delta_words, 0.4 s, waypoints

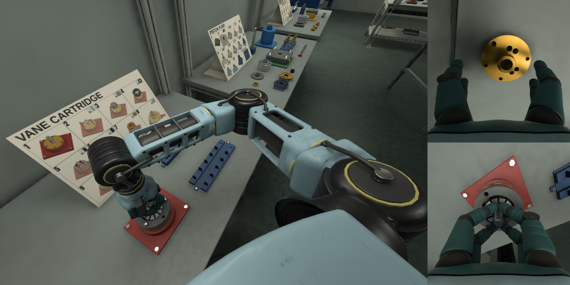R -178 468 169, 0 100 0, 87 0 50, 0, tips 18 -8 131, 19 6 131, -19 7 131, -19 -5 130. L -580 524 -182, 0 100 0, 18 0 98, 112, tips 18 66 131, 19 -66 132, -19 -66 132, -19 66 131. Base. Camera 572, 0 76 65, 100 0 0

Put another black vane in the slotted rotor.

R down 10 tipaway 0t500508497i500486493m500489495r500512494 L up 1 near 1 tipaway 0t501501500i500499500r500501500 B500500500
